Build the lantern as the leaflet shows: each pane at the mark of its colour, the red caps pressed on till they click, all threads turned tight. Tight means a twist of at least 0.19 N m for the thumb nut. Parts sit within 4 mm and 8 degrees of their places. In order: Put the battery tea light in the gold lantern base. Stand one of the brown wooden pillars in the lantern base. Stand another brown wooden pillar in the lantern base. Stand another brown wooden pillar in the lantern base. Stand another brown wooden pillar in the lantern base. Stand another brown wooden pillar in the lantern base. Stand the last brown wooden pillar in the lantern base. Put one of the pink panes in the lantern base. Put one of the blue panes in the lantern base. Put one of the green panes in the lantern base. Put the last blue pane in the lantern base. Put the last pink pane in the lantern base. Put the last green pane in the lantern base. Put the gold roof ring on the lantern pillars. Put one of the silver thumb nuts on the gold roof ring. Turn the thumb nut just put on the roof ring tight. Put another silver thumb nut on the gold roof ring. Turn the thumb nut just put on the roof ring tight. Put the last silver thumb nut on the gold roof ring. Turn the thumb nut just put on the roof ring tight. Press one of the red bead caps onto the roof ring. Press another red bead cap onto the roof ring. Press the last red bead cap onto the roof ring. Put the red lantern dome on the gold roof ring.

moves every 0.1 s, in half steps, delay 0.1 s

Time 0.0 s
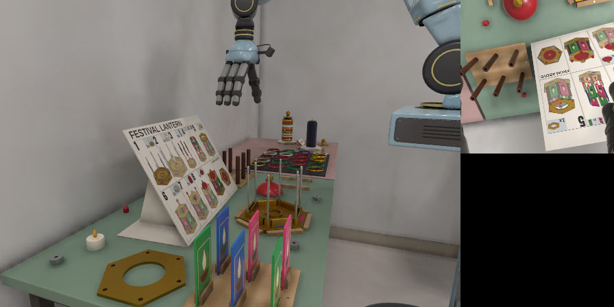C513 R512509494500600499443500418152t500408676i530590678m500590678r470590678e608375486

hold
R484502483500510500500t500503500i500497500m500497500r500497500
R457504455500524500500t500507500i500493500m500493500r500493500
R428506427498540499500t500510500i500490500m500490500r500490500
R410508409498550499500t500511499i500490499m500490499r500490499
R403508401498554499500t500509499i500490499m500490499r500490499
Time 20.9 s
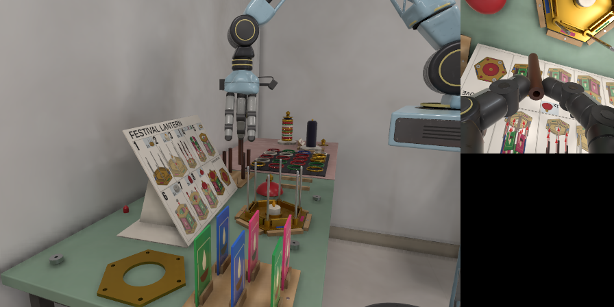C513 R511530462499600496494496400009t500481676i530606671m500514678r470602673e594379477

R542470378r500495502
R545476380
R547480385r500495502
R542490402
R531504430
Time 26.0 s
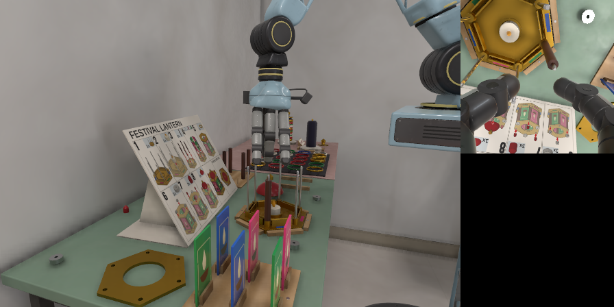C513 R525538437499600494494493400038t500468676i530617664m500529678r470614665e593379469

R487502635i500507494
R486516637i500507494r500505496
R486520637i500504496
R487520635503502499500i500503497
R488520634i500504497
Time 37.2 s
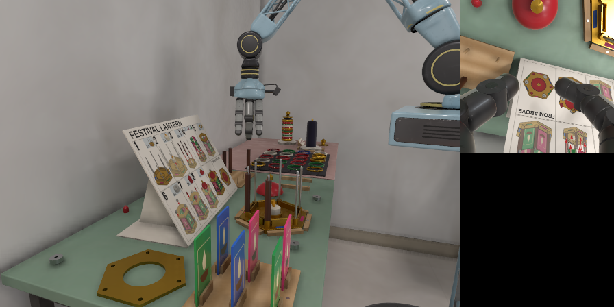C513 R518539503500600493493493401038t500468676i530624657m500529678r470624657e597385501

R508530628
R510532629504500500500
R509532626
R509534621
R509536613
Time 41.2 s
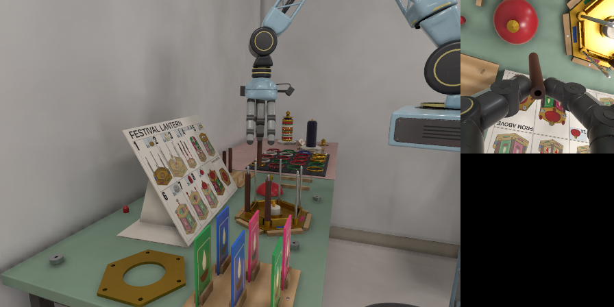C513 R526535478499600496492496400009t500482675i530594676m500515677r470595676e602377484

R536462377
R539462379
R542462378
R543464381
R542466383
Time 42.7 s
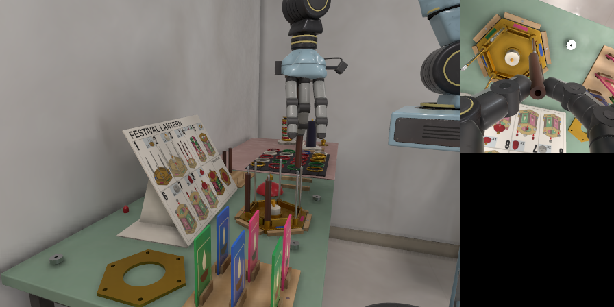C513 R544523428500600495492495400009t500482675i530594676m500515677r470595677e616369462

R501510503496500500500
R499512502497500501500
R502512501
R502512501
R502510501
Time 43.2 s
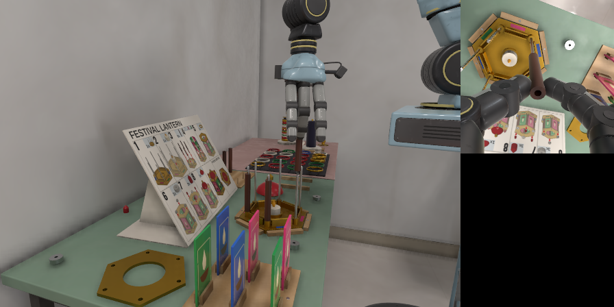C513 R544526428499600493492493401009t500482675i530594676m500515677r470595677e614369464

hold
hold
hold
R500502500
R498506499
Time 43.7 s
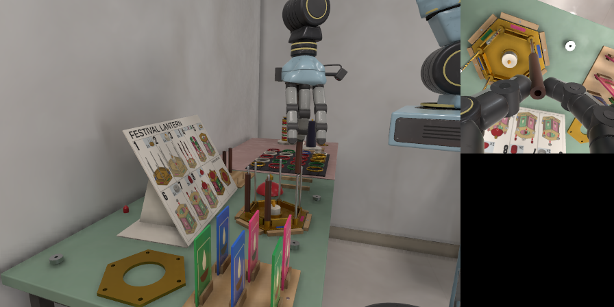C513 R544527428499600493492493401009t500482675i530594676m500515677r470595677e613370464

R500526500
R500546500
R500560500
R498560499
R500554500
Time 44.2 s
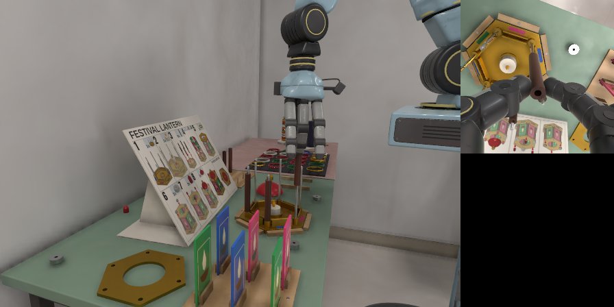C513 R544538428500600493492493401009t500482675i530594676m500515677r470595677e602374465

R502550501
R502546501
R502544501
R501542498
R500540500
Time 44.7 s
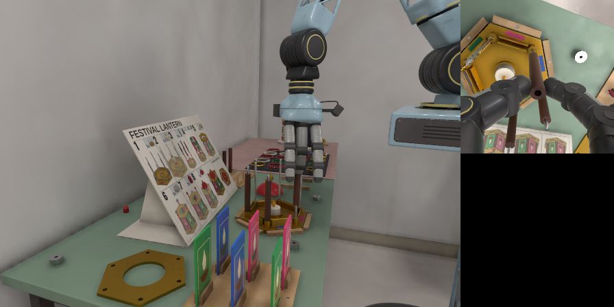C513 R544550428500600493492493401009t500482675i530594676m500515677r470595677e591379463

R500540500
R500536500
R500522500
hold
hold
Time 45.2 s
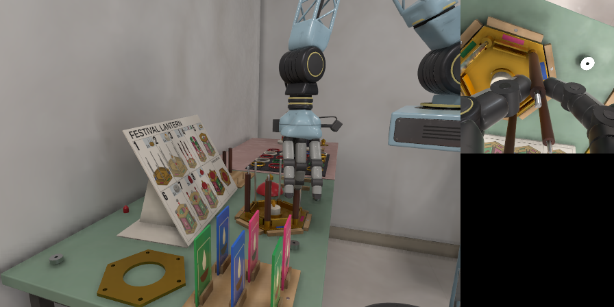C513 R544557428499600493492493401009t500482675i530594676m500515677r470595677e584383461

hold
R500500500
Rt500505498m500492497
R502502501t500501500m500499500
Rt500499500m500501500
R500500500t500499500
R500498500t500499500m500500499
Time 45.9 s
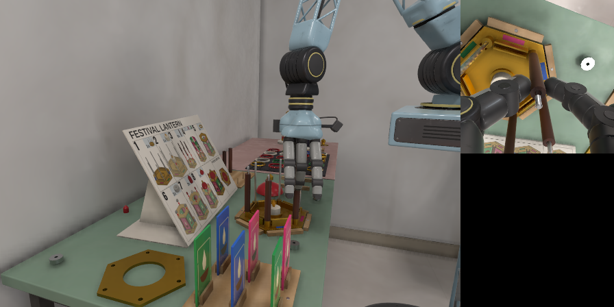C513 R544558428499600493492493401012t500481675i530594676m500517678r470595677e584383461

R500496500t500499500m500501500
R500476500t500495500i500502499m500505500r500502499
R499442502t500489500i500515492m500510500r500516491
R490412517500498500500t500488500i500520489m500511500r500519489e580456518
R472398544500494500500t500492500i500517490r500519488e591454509
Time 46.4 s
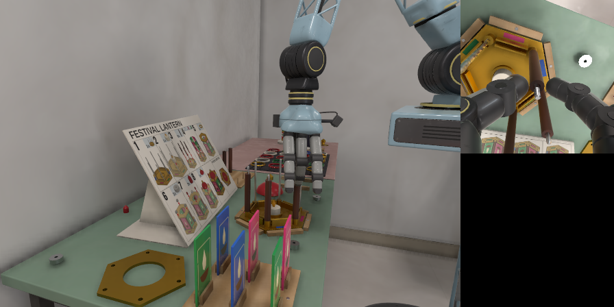C513 R544550428499600493492493401026t500475676i530602672m500523678r470603672e594378463

R453412571501490498500i500514490r500515489e569468517
R440440595501486498500i500512491r500511491e529488536
R429470613501484498500r500508494e495508553
R424488619501484498500i500505496e475518559
R426500620501484498500
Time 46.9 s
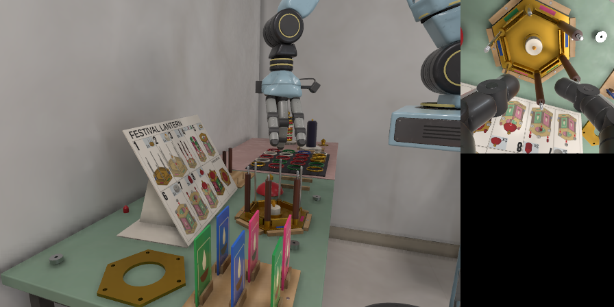C513 R530534449500600493503493400037t500469676i530624658m500529678r470624658e601376473

R431504622503484499500i500501499
R435510624502484501500
R439512624502484501500
R445518627502484501500
R450522629504484502500
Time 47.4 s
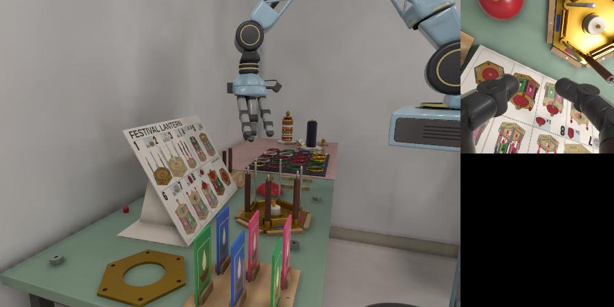C513 R513535480502600494518493402037t500469676i530625657m500529678r470624657e591384490

R457526630504484502500
R461528630502484501500
R463532631502484501500
R465536630502484501500
R469538627504484502500
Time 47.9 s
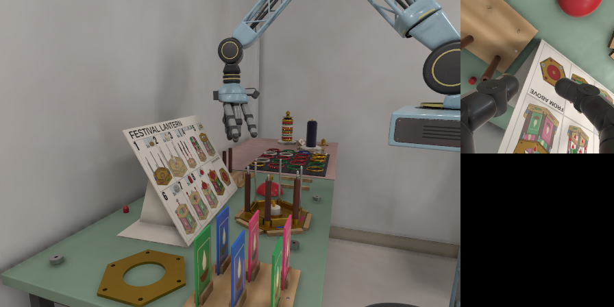C513 R502543513503600494532494406037t500469676i530625657m500529678r470624657e585397509

R469540622504486502500e478556560
R475542601503488504500e479552550
R484542567501492503500e481544535
R493534534r500500499e486528520
R497516512502498501500
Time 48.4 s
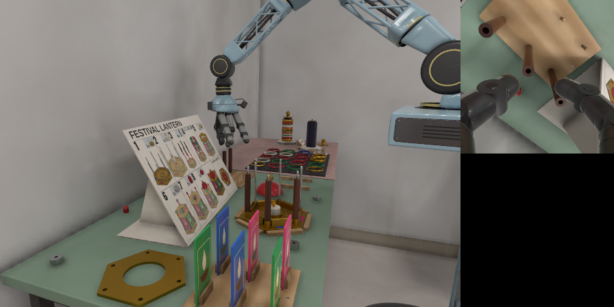C513 R495553538502600495542494409037t500469676i530625657m500529678r470624657e580410522

Rr500501499
R501498498502500501500
hold
R500502500t500501500m500499500
R499518497t500504500m500496500
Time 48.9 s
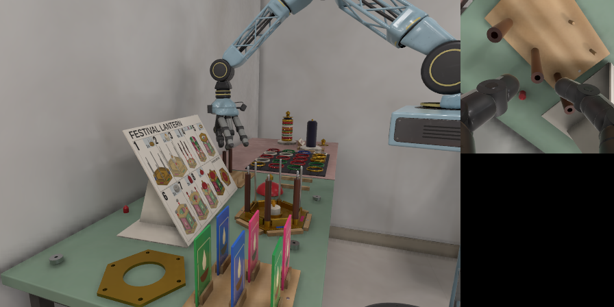C513 R495554539502600496542495410037t500469676i530625657m500529678r470625656e580410521

R500534496
R502542496t500504500m500496500
R501536498t500504500m500496500
R501522498t500504500m500496500
Rt500504500m500496500
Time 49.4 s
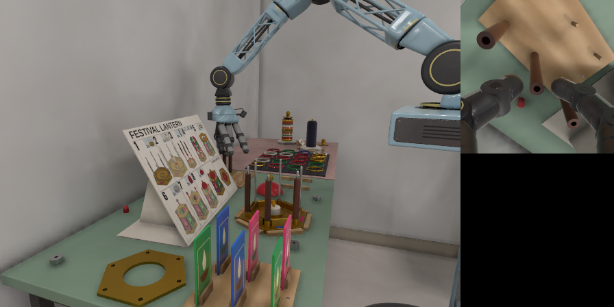C513 R495562538502600496542495410027t500474676i530625657m500524678r470625657e577414523

Rt500504500m500496500
Rt500504500m500496500
Rt500504500m500496500
Rt500504500m500496500
Rt500504500m500496500
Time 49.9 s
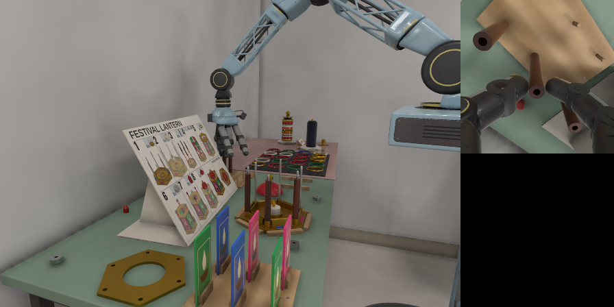C513 R495563538502600496542495410016t500479675i530625657m500518678r470625657e577414523

Rt500504500m500496500
Rt500503499i500498501m500495498r500498502
R504482497t500506497i500494505m500488495r500493506
R507452494t500510495i500493506m500483492r500493506
R524432472t500510496i500492506m500484493r500492506
R551434438t500510496i500492506m500483493r500492506
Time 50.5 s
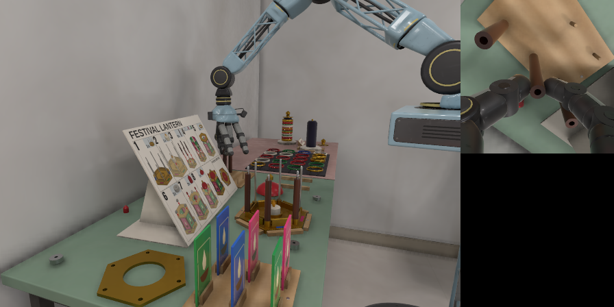C513 R496557537502600496542496410011t500482675i530619662m500516677r470619662e581408520

R574450413i500492506r500492506
R583458404i500492505r500492505
R585462403i500492505r500492505
R583462400i500492505r500492505
R579464398i500492505r500492505
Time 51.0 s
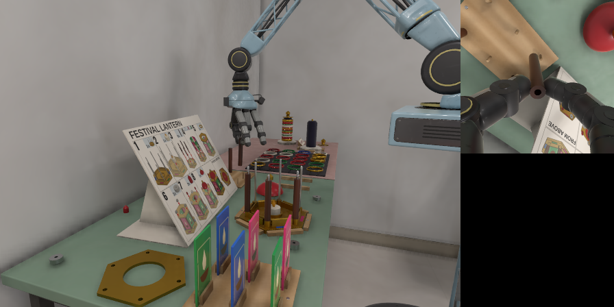C513 R515545515501600497542497409011t500482675i530607670m500516677r470607670e594389506

R574464395i500492504r500492504
R569462391
R565460389i500496502r500496502
R560462387i500496502r500496502
R555462384
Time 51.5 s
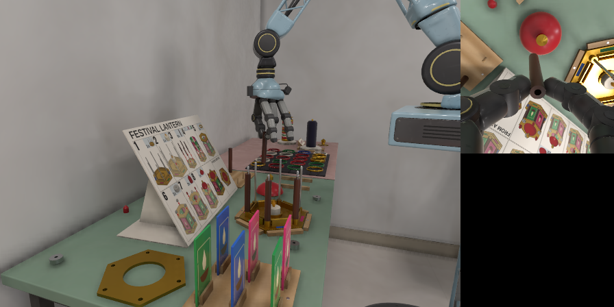C513 R534535489501600497542497409010t500482675i530597675m500516677r470598675e608375488

R549462382498502499500
R545460380
R543462381
R540466382
R534480399
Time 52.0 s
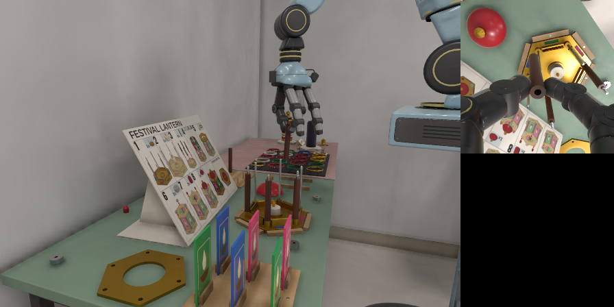C513 R546526459501600497541497409010t500482675i530595677m500516677r470595677e621368471

R525496428
R512506459
R504506482
hold
hold
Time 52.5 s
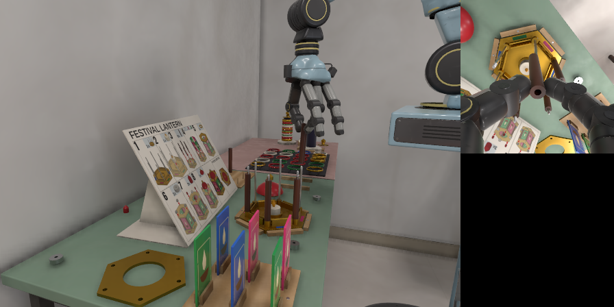C513 R551525446502600497541496409010t500482675i530595677m500516677r470595677e622367467

R500500500498500499500
hold
hold
hold
R497504501498500499500
R496508500497500496500
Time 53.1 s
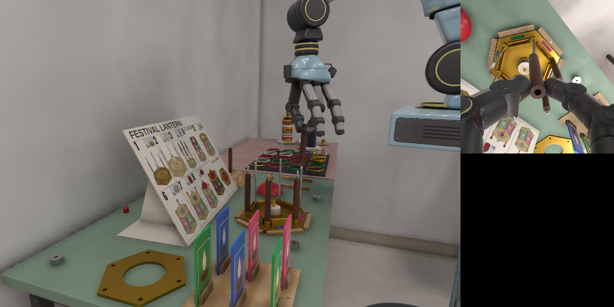C513 R551525446502600496541495409010t500482675i530595677m500516677r470595677e622367468

R496510500497500496500
R497512501
R500512500
R500512500
R500508500
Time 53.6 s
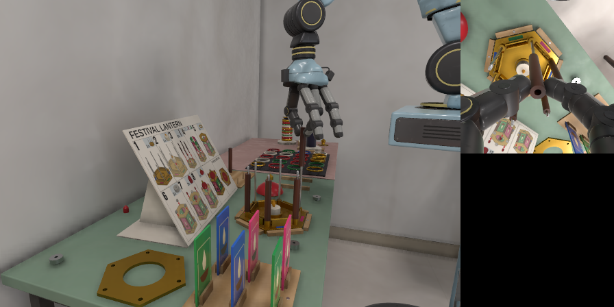C513 R550528446504600494541493409010t500482675i530595677m500516677r470595677e618369470

hold
hold
hold
hold
R501504498
R501524498
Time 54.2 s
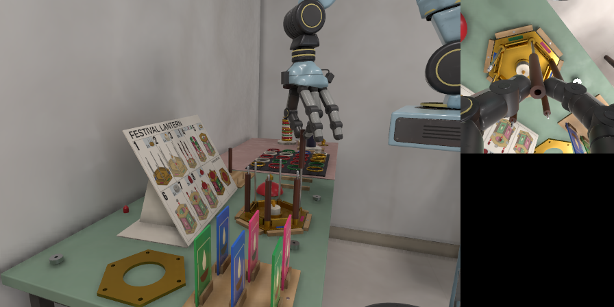C513 R550529446504600494541493409010t500482675i530595677m500516677r470595677e617369470

R500548500
R499560502e441522512
R500556500e443524509
R501550498500500500500e449522505
R500546500
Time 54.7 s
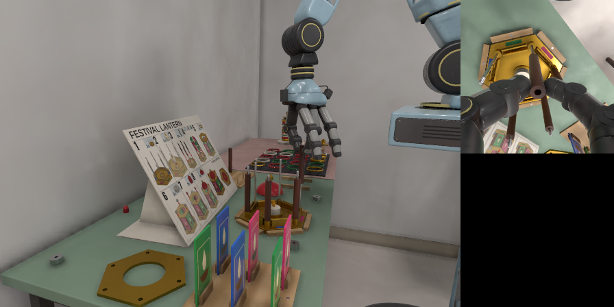C513 R550542445505600494541493409010t500482675i530595677m500516677r470595677e604374473

R499544502
R500540500
R500540500
R500538500
R500538500
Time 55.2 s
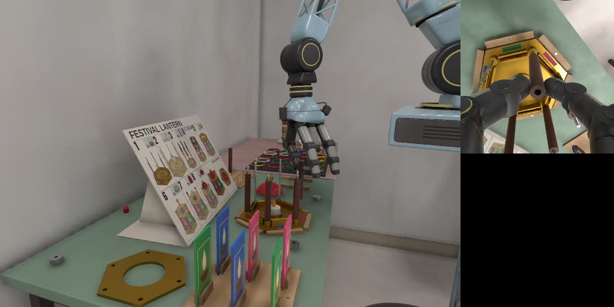C513 R550553446505600494541493409010t500482675i530595677m500516677r470595677e593380474

R500534500
R503522499
hold
hold
hold
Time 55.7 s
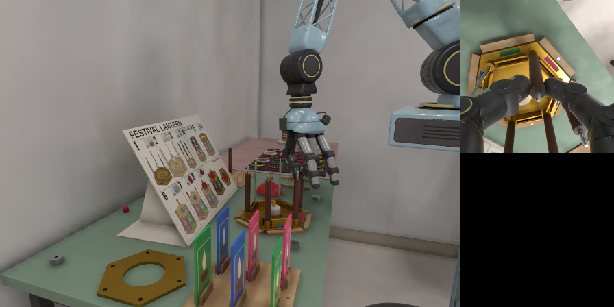C513 R550557445504600494541493409010t500482675i530595677m500516677r470595677e588382473

hold
R500500500t500505498m500492497
Rt500501500m500499500
Rt500499500m500501500
Rt500499500
R500498500t500499500m500500499
R500492500t500499500m500501500
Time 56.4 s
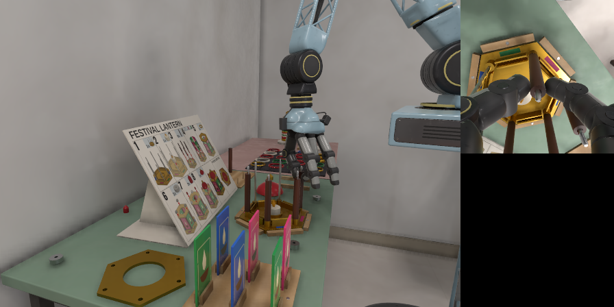C513 R550557445504600494541493409014t500480675i530595677m500518678r470595677e588382473

R499460502t500495500i500502499m500505500r500502499
R494424508500498500500t500489500i500516492m500511500r500516491
R476404533500496500500t500489500i500522487m500511500r500517491e588456510
R453410562500492500500i500520487r500516490
R430444588500488500500i500515489r500515489
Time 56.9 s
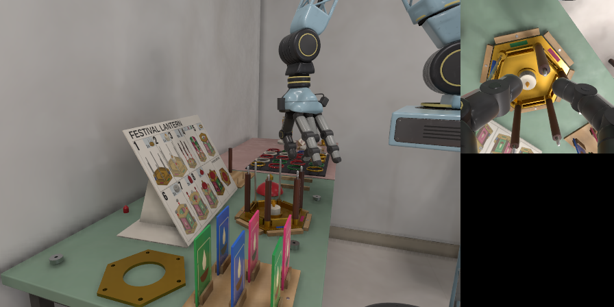C513 R546540451504600495544494410036t500470675i530614666m500529678r470611668e604374475

R419480606500486500500i500510492r500512490
R413508614500486500500r500510492
R411520613502486501500i500503497
R414524612502486501500
R414524612504486502500
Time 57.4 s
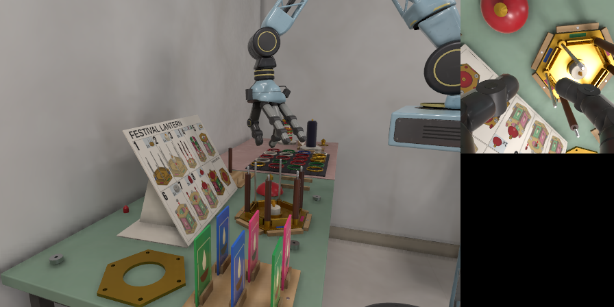C513 R524540478505600495555493417038t500468675i530624658m500530678r470624657e595383492

R414524612503488504500
R414524612503488504500
R414524612501486503500e455558558
R414524612501486503500e456562557
R417526607503486504500
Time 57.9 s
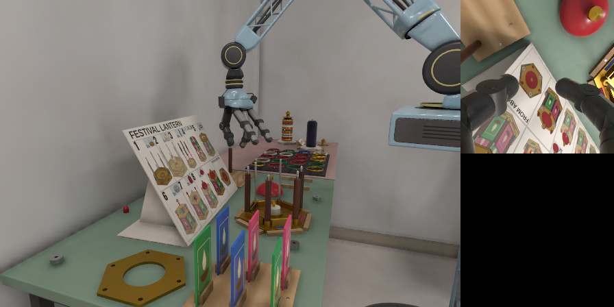C513 R502546506505600495565493424038t500468675i530624657m500530678r470624657e584398509

R422530600503488504500
R442536577504490502500
R463538547
R483524518
hold
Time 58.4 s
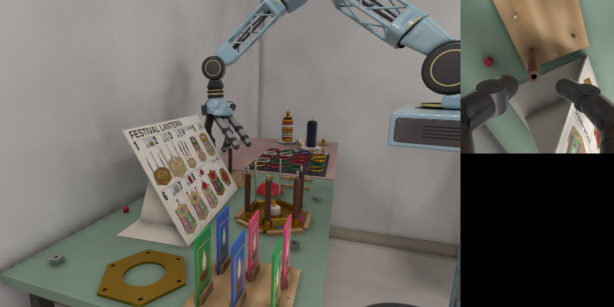C513 R489554523504600497570494429039t500468675i530624657m500530678r470624657e576411518

R500500500501500503500
hold
hold
R502518496t500503500m500497500
R504534495t500504500m500496500
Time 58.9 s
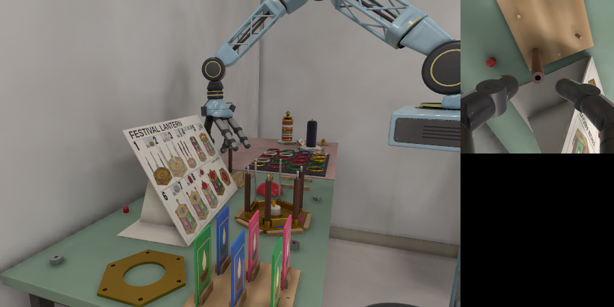C513 R489555523503600497570496429038t500468675i530624657m500529678r470624657e575411518

R504544497
R502536501t500504500m500496500
R500522500t500504500m500496500
Rt500504500m500496500
Rt500504500m500496500
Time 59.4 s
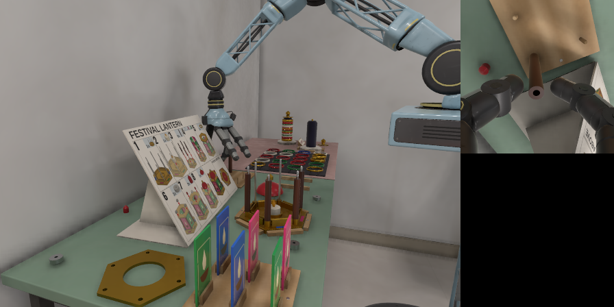C513 R490563522503600497570495429026t500474675i530624657m500523678r470624657e573415519

Rt500504501m500496501
Rt500504501m500496501
Rt500504500m500496500
Rt500505500m500494500
Rt500505500m500494500
